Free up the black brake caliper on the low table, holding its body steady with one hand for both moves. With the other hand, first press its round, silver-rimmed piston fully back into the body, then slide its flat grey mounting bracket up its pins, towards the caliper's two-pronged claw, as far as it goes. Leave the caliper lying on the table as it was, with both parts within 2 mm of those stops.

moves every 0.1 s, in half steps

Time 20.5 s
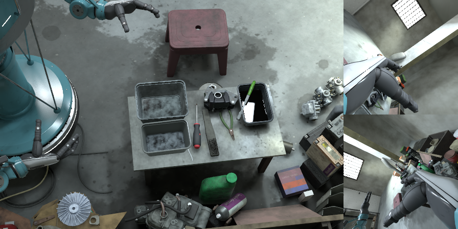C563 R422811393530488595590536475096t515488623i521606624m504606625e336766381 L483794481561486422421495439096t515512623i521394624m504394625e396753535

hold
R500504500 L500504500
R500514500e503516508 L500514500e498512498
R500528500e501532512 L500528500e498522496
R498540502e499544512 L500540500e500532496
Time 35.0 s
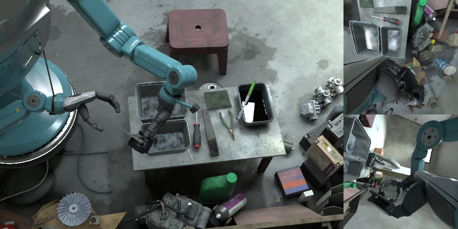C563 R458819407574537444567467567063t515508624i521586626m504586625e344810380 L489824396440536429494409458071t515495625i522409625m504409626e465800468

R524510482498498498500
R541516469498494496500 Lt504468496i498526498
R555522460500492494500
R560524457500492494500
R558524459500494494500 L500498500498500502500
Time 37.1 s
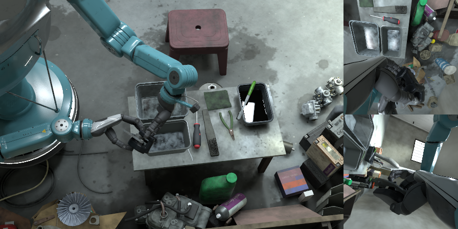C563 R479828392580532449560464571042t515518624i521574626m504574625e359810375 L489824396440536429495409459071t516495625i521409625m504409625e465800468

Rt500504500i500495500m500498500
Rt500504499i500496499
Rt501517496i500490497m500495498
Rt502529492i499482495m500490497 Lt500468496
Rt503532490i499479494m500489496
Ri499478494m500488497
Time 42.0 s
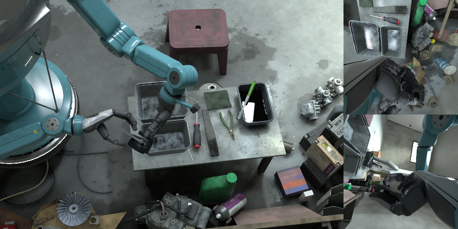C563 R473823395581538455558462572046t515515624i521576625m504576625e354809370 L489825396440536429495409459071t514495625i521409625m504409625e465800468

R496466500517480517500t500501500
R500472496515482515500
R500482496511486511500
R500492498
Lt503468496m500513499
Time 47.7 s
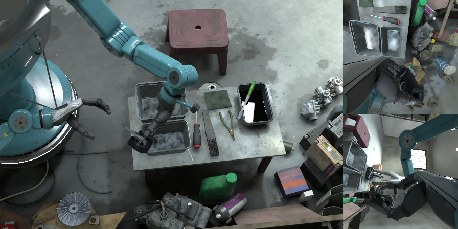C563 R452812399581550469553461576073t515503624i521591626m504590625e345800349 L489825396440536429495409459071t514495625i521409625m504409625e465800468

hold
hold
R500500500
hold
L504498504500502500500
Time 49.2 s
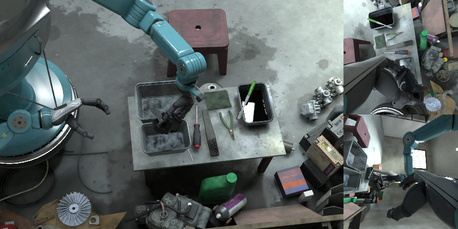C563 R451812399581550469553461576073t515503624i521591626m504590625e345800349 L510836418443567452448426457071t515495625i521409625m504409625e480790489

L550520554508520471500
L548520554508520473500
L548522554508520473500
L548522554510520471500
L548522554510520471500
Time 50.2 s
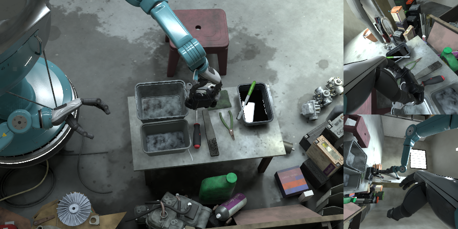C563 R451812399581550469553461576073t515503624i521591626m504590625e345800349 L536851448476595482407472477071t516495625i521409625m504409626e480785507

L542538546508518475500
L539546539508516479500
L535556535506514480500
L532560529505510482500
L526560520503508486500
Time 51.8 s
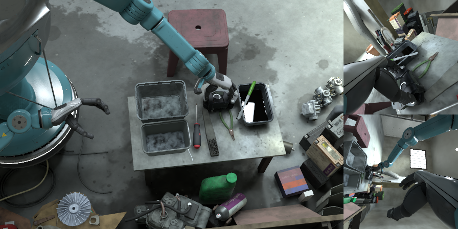C563 R451812399581550469553461576073t515503624i521591626m504590625e345800349 L553879460495599491401494490071t516496625i521410625m504411626e478791494

L500496500
hold
hold
hold
L500496500
hold
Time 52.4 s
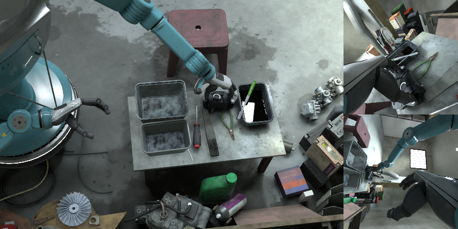C563 R451812399581550469553461576073t515503624i521591626m504590625e345800349 L552879460495599491401494490071t516496625i521410625m504410626e478791494

hold
Lt501466496m501511499
Lt500468497i499524499m501510499
L500500500t500485500i499511500m501505500
Lt501500500i500499500m500501500
Lt501501500m500499500
Lt501501500i500498500m500498500
Lt500501500i500498500m500497500
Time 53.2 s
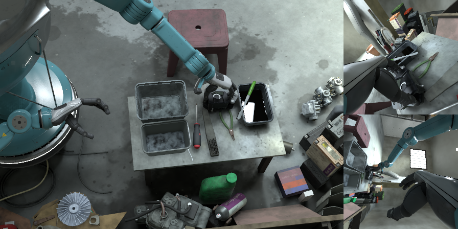C563 R451812399581550469553461576073t515503624i521591626m504590625e345800349 L553879460495599491401494490076t516499625i521408625m504409626e478791494

Lt500502500i500497500m500496500
Lt500508500i500492500m500492500
Lt500512499i500490500m500487500
Lt499511498
Li500494499
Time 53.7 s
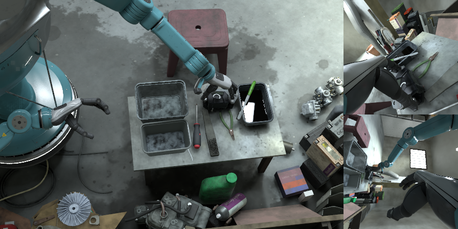C563 R451812399581550469553461576073t515503624i521591626m504590625e345800349 L553879460495599491401494490096t515511623i521397625m504395626e478791494

hold
hold
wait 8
L500496500
L502492502
L500478506
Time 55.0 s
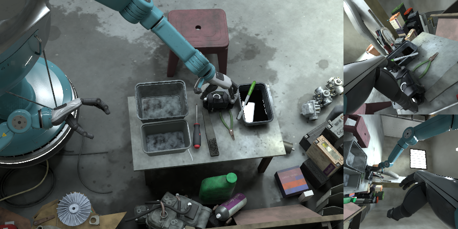C563 R451812399581550469553461576073t515503624i521591626m504590625e345800349 L553879460495599491401494490096t515513623i521396625m504394626e478791495

L497458510
L490442521500500498500
L477436532
L465434539
L458436545
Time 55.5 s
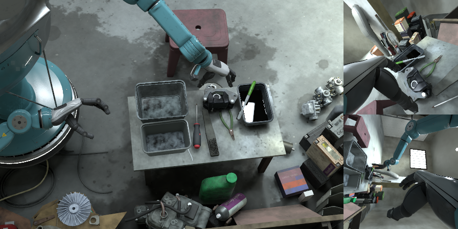C563 R451812399581550469553461576073t515503624i521591626m504590625e345800349 L548864466496600491401495490096t515513623i521396625m504394626e476785513

L461448541
L472464528
L485480515
L493492507
Le506490502
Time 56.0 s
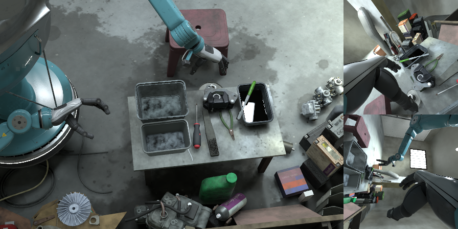C563 R451812399581550469553461576073t515503624i521591626m504590625e345800349 L542855473496600491401495490096t515513623i521396625m504394626e474778525

hold
hold
hold
hold
hold
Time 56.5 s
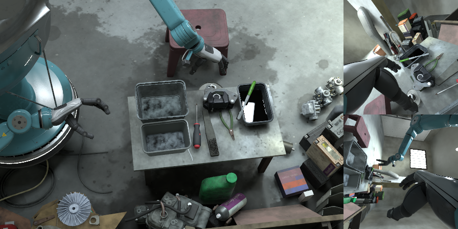C563 R451812399581550469553461576073t515503624i521591626m504590625e345800349 L542855473496600491401495490096t515513623i521396625m504394626e474777525

hold
hold
hold
hold
hold
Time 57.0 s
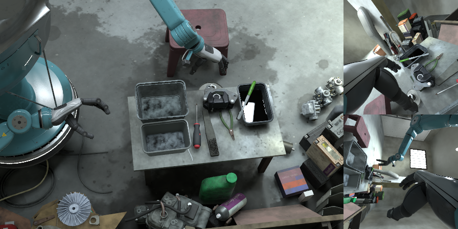C563 R451812399581550469553461576073t515503624i521591626m504590625e345800349 L542855473496600491401495490096t515513623i521396625m504394626e474777525

done
